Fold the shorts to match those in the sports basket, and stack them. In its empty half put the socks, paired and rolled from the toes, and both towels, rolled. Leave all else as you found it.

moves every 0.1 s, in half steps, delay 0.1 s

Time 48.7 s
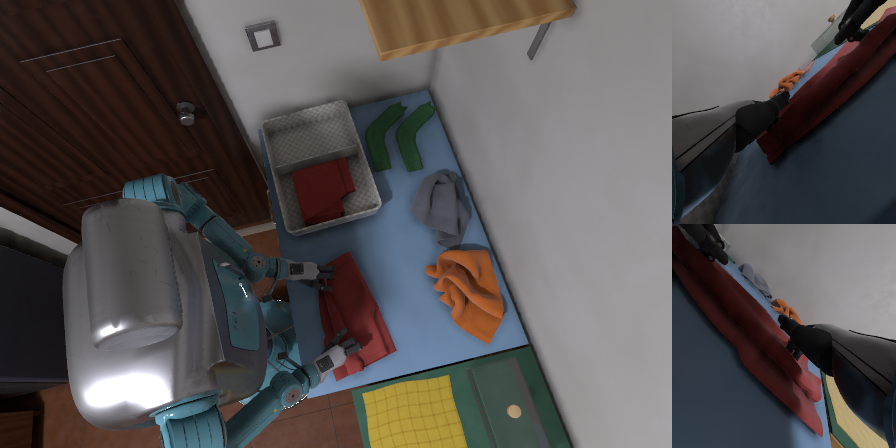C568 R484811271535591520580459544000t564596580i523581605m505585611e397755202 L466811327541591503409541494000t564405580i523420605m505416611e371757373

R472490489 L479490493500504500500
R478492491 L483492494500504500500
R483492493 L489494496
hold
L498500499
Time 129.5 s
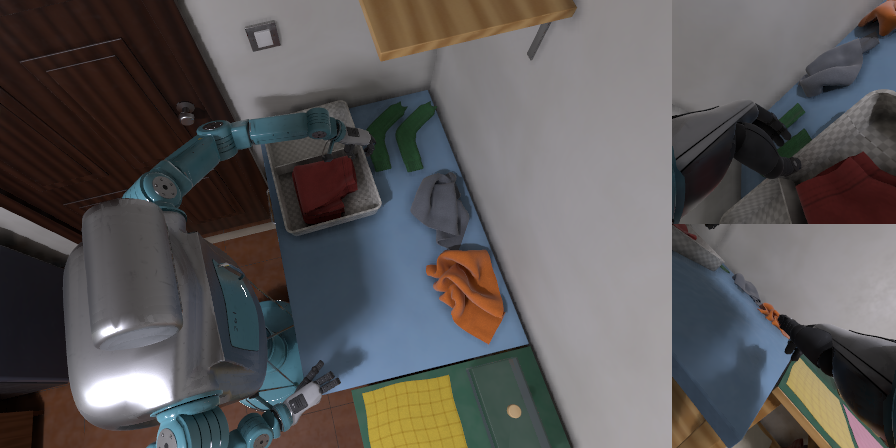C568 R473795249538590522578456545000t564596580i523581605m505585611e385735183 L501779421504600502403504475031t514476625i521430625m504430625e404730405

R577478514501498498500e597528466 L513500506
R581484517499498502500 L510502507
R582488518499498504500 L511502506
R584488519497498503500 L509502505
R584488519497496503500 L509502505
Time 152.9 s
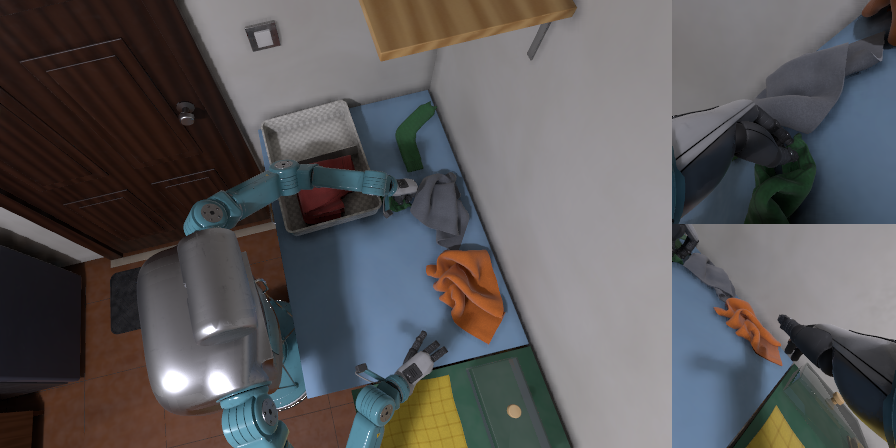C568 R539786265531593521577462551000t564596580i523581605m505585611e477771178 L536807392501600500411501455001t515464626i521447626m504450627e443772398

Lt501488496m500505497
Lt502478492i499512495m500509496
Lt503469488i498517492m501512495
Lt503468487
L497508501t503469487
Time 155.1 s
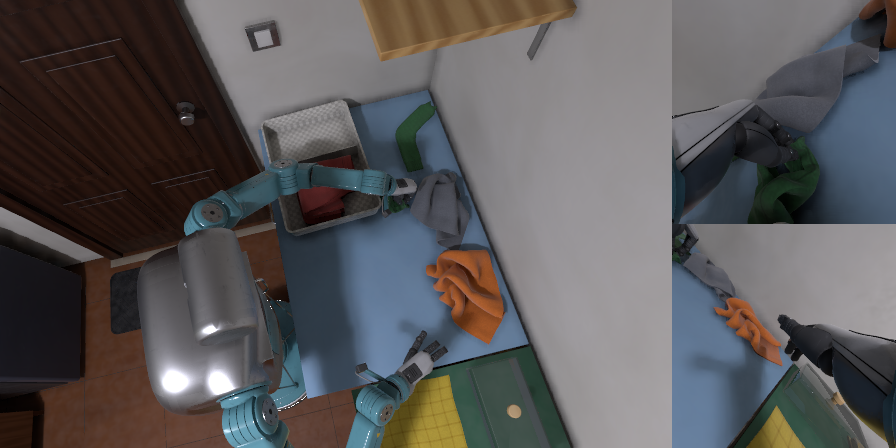C568 R539786265531593521577462551000t564596580i523581605m505585611e477771178 L535805391501600500410501456000t516462625i522449626m507450627e442771398

L497434489501510496500
L496434486501512496500
L497434484501514496500
L497434482501516496500
L498436480501518496500
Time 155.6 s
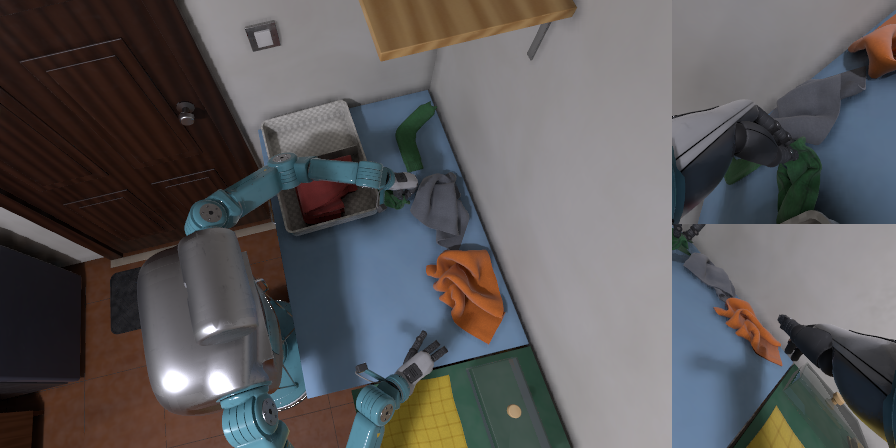C568 R539786265531593521577462551000t564596580i523581605m505585611e477771178 L534789388504600502406505466000t516462625i522449626m507450627e443766401

L498436479501518496500
L497436476501518496500
L498440474499518496500
L498450479499514496500
L499464485501510498500e507478504
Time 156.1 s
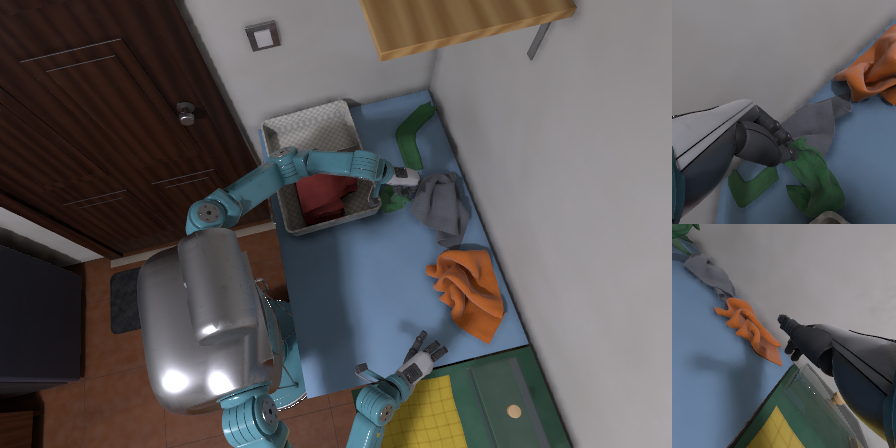C568 R539786265531593521577462551000t564596580i523581605m505585611e477771178 L533770381509600502402509482000t517462625i522449626m507450627e447759402

L499482491
hold
L500500500
hold
hold
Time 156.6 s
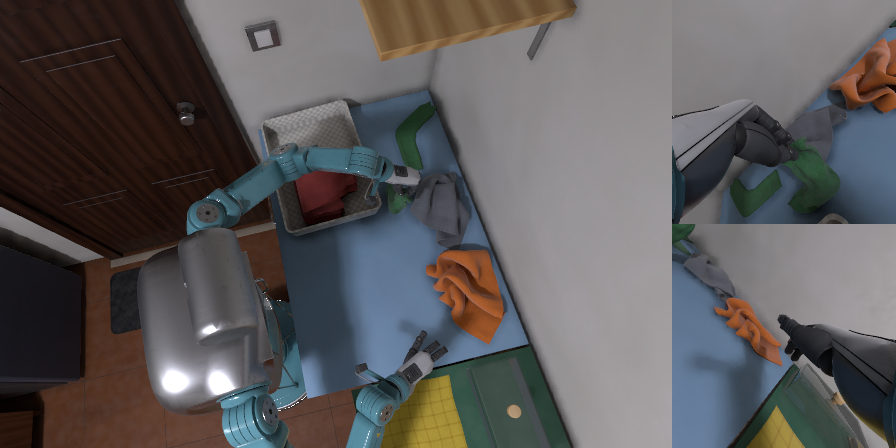C568 R539786265531593521577462551000t564596580i523581605m505585611e477772179 L533767380509600502402509485000t517462625i522449626m507450627e447757402

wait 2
L499490496501508498500
L499476491503514499500
L500462487505522497500
L501454484505528497500
L500452481506532496500
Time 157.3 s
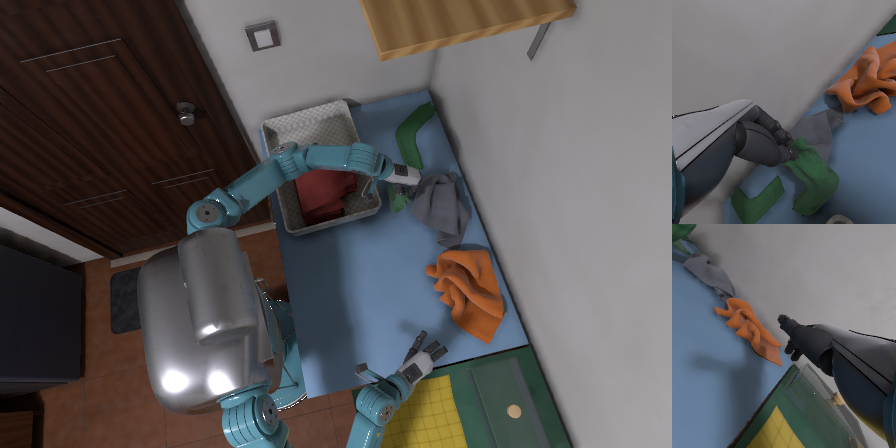C568 R539786265531593521577462551000t564596580i523581605m505585611e477772178 L533761378511599503401511498000t517462625i522448626m507450627e448754402

L500452481508532496500
L500454481508532496500
L502456480505532497500
L502460480505532497500
L502464482508532496500
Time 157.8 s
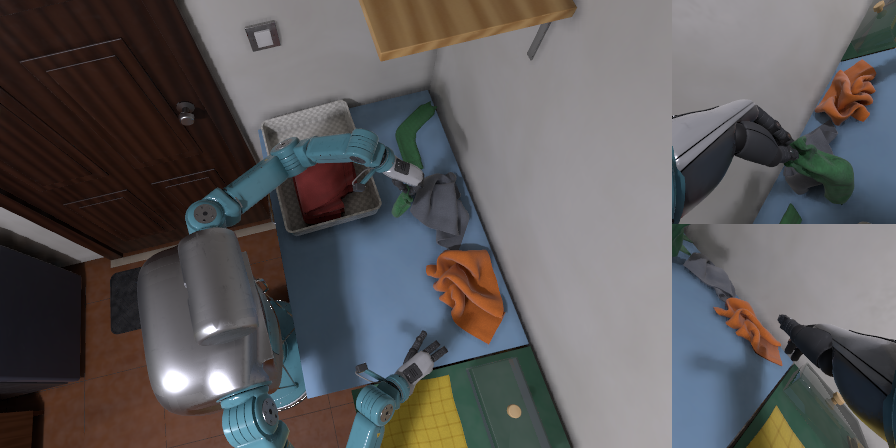C568 R539786265531593521577462551000t564596580i523581605m505585611e477772178 L534749373515599505405513527000t517462625i522448626m507450627e452747401

L504470482508532496500
L504472480506532496500
L504474480506530494500
L504474480506530494500
L506476481506532494500
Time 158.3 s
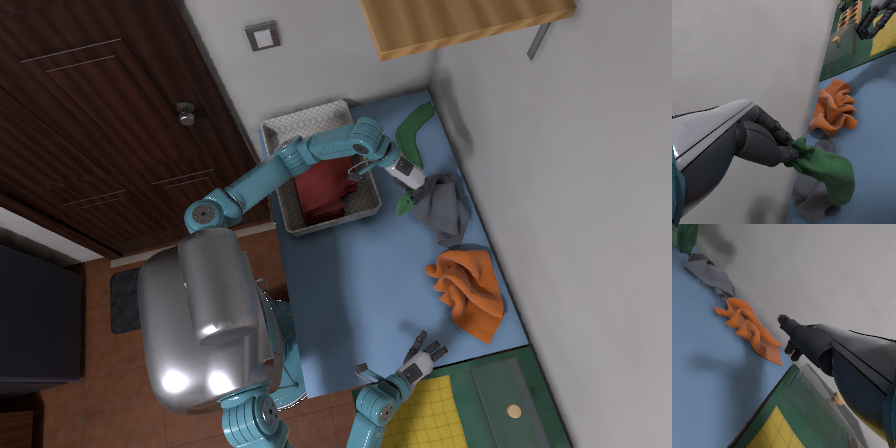C568 R539786265531593521577462551000t564596580i523581605m505585611e477772179 L535741368521597506417515554000t517462625i522448626m507450626e455743398

L506476481509532492500
L506480481509530492500
L504480480506530494500
L504480480506530494500
L504482480509532492500
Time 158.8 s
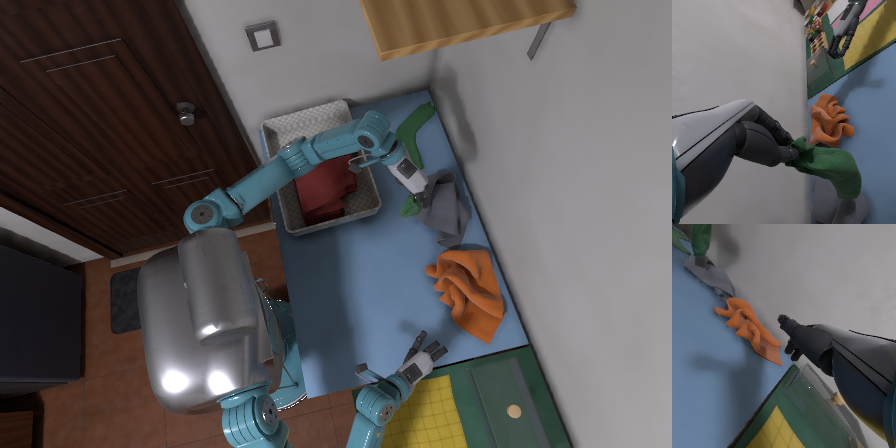C568 R539786265531593521577462551000t564596580i523581605m505585611e477772179 L536735363529596506437515576000t517462625i522448626m507450626e459739395

L506484481509532492500
L506488481506532494500
L506488481506530494500
L504490480508528494500
L504494482506524494500
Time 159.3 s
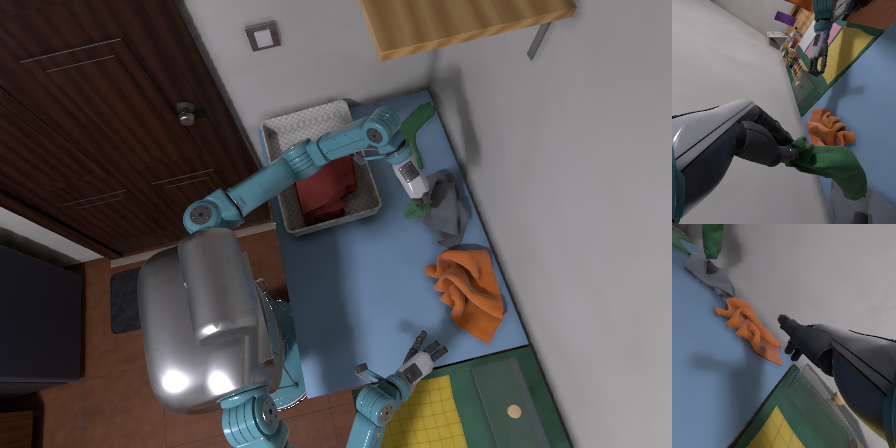C568 R539786266531593521577462551000t564596580i523581605m505585611e477772179 L538732358536593503459512590000t517462625i522448626m507450626e462735391

L504498489504518495500
L502500494503510499500
hold
hold
hold
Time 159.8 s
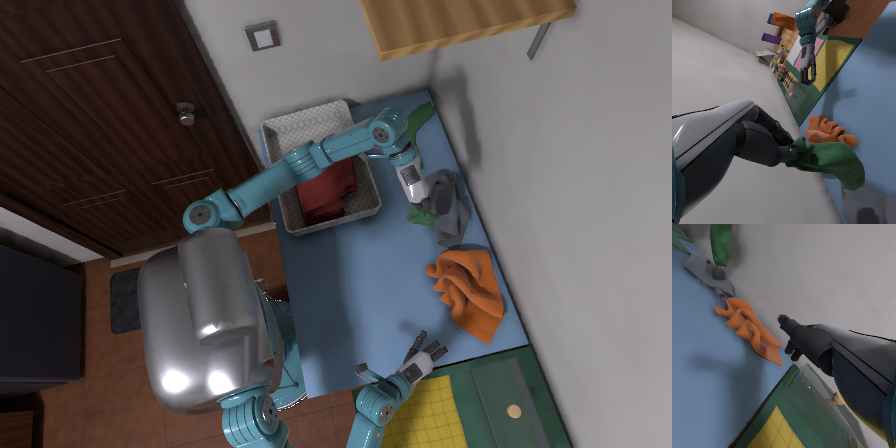C568 R539786266531593521577462551000t564596580i523581605m505585611e477772179 L539731355539592502472510596000t517462625i522448626m507450626e464733388

hold
hold
hold
hold
hold
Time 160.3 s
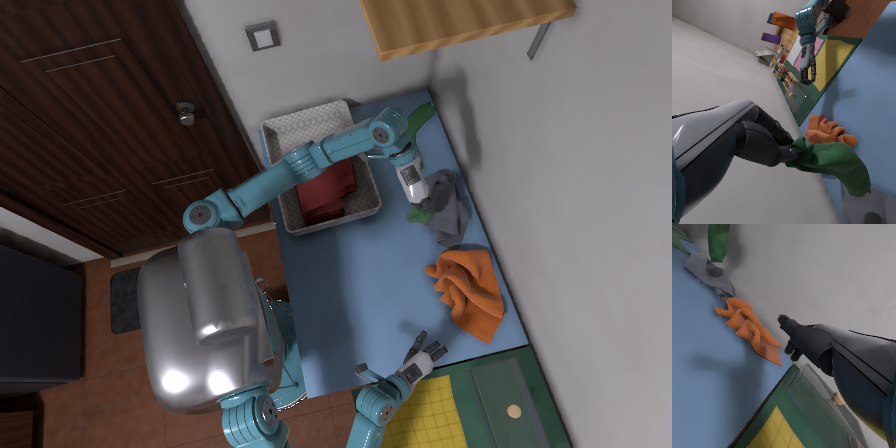C568 R539786265531593521577462551000t564596580i523581605m505585611e477772178 L539731355539592502472510596000t517462625i522448626m507450626e464733388

L489504507499506502500
L479510514501512504500
L467518519500520506500
L460526519501524509500
L459530516501526511500
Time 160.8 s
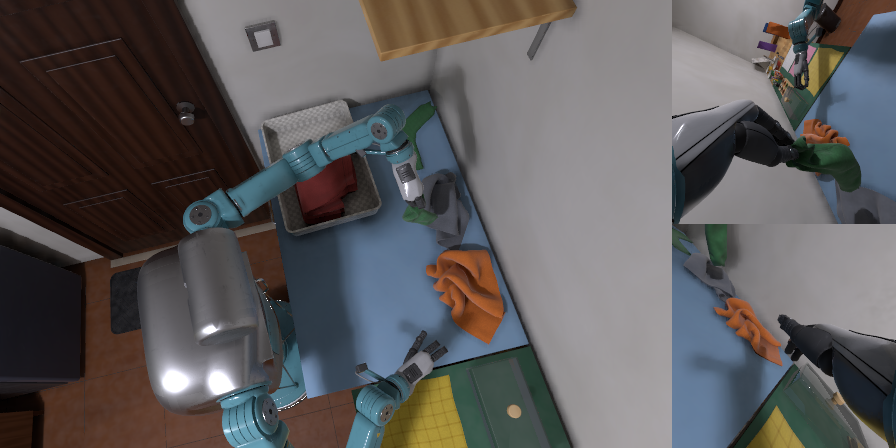C568 R539786265531593521577462551000t564596580i523581605m505585611e477771178 L535733357536593499480509598000t517462625i522448626m507450626e463735390

L463530511501526511500
L467532506501526511500
L470534503503526511500e494504506
L474536496503524511500e493500510
L478536489503520511500e493500508
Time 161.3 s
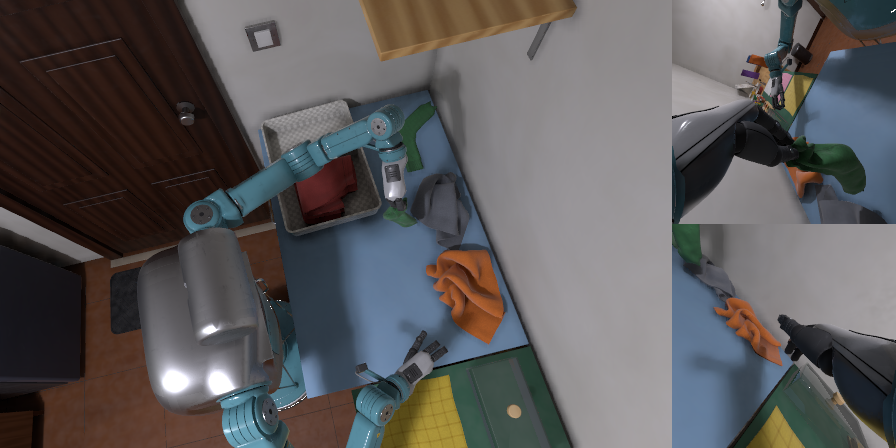C568 R539786265531593521577462551000t564596580i523581605m505585611e477771178 L524742360525596492505507600000t517462625i522448626m507451626e460738393

L483542480500518513500e499506502
L485542474500516513500e504510495
L486542472501514511500
L486540470501512509500
L487538469501508509500
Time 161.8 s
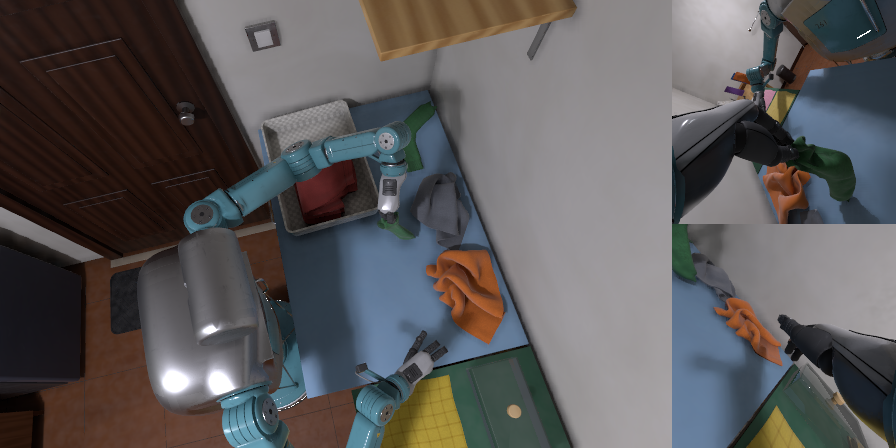C568 R539786265531593521577462551000t564596580i523581605m505585611e477771178 L520752354515598490518507598000t518462625i522448626m507451626e461740392

L487538469
L485536468501502504500
L485534468i498518491
L486534464501502504500
L487534462
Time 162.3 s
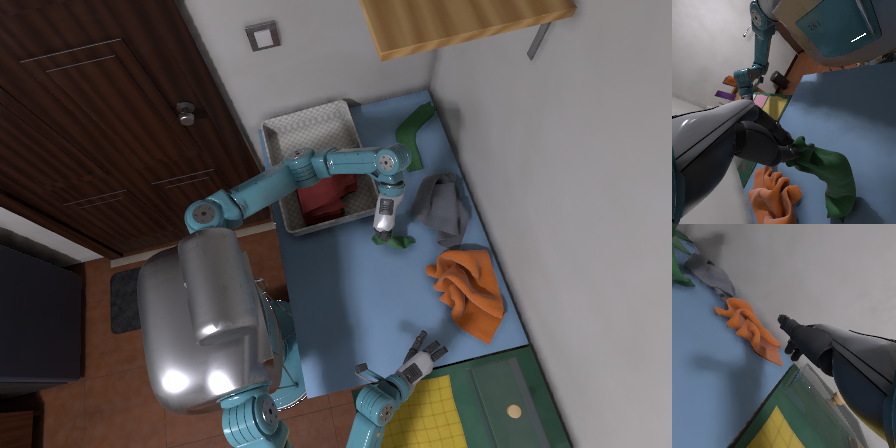C568 R539786266531593521577462551000t564596580i523581605m505585611e477772178 L516762346510599491521507597000t517462625i521448626m507451626e460748391

L485532462
L484532463499502502500
L485532462501502504500
L488532460501502504500
L487532462501500504500
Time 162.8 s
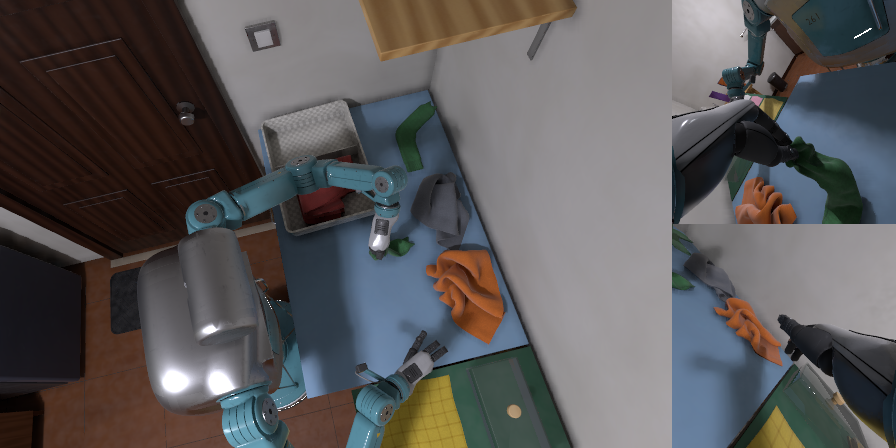C568 R539786266531593521577462551000t564596580i523581605m505585611e477772178 L512771336507599491523507597000t517462625i519447626m507451626e460754389

L487532462
L487532462499502502500
L485532462501502504500
L487530462
L488530460501498503500
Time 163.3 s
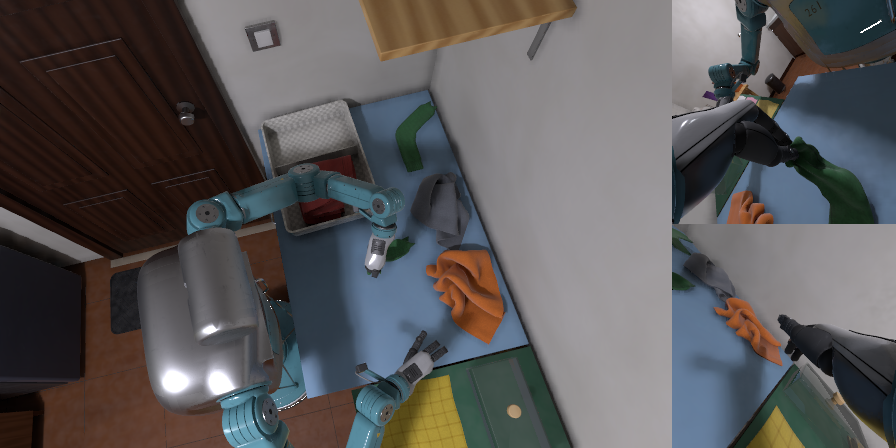C568 R539786265531593521577462551000t564596580i523581605m505585611e477772179 L508780325503600492523507597000t517462625i519447626m507451626e460761385

L488532460
L485532462501498503500
L485530462503498503500e502510488
L488530460
L488530460502498501500
